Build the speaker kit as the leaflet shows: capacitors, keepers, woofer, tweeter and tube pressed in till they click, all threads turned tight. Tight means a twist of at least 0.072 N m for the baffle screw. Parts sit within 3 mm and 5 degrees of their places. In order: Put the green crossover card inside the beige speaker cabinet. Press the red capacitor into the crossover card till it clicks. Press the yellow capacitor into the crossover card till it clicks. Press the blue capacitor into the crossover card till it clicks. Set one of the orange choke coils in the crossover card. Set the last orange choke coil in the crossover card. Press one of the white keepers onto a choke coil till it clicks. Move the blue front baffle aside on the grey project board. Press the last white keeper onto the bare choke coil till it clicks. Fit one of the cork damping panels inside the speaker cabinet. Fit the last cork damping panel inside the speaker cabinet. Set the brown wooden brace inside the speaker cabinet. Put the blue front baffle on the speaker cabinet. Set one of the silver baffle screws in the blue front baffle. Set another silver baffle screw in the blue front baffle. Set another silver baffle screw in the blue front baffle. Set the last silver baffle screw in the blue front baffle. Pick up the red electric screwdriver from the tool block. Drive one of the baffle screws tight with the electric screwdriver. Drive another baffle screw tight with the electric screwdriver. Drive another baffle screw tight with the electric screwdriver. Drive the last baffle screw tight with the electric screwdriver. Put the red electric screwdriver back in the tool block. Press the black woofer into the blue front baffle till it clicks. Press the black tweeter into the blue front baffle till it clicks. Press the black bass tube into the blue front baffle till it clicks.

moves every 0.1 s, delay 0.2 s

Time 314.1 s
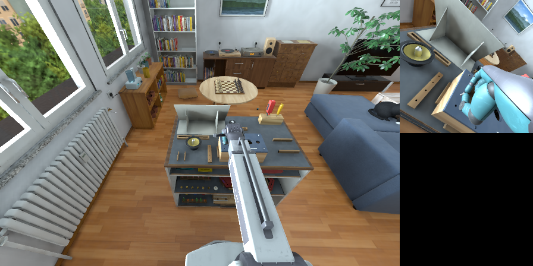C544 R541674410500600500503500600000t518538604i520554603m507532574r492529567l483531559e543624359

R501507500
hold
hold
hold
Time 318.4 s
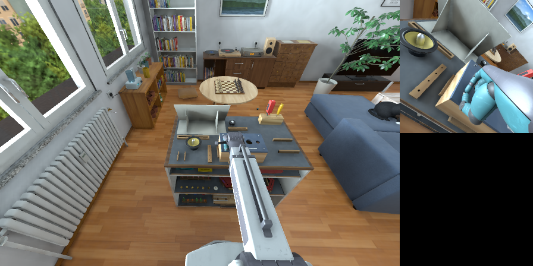C544 R542685408501600499503501600000t517538604i519555604m507533573r492529566l483531558e545633355

Rt500498500i500501500m500500501r500500501
R500499501t500495500i499506501m500500506r500500503l500501504
Rt500492501i498509501m500501505r500502505l500500507
Ri499508501r499502505l500500505
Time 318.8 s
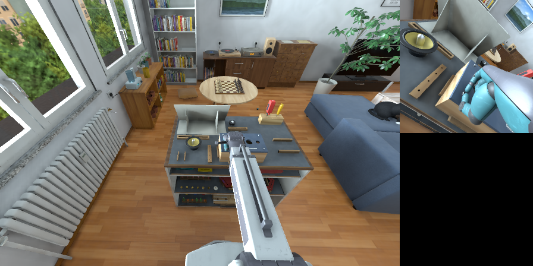C544 R542684408501600499503501600000t518537604i519556604m507533573r492529567l483531559e545632355

Rt500497500m499500506r499502504l500500506
Rm499501506r500501503l500500505
R501499501m500501506r500500502
R501493501t500501500r500500502l500501502
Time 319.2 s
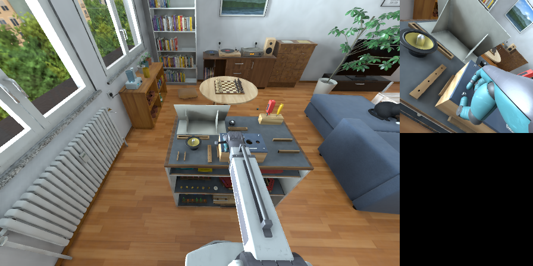C544 R542684408501600499503501600005t518530604i518565605m506533581r491532574l482531566e545632355

R501487500m500501503l500501502
R501483500m500501502r500500501l500501502
R501484501m500502501r500500501
R500490501m500501501
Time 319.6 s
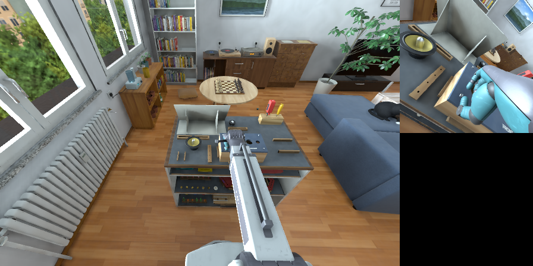C544 R542680408501600499503501600005t518530604i518565605m507535586r491532577l482532569e545630355

hold
hold
hold
R501500501
hold
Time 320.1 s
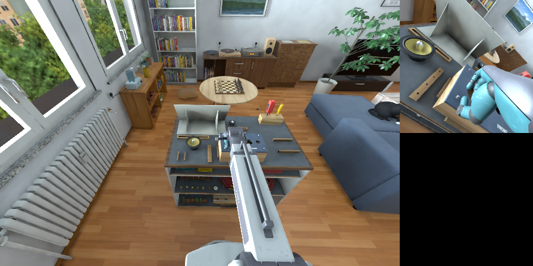C544 R542677408501600499503501600005t518531604i518565605m507536587r491532578l482532570e545626355

B505496500
B514490500
B524483500
B533477500
B540472500
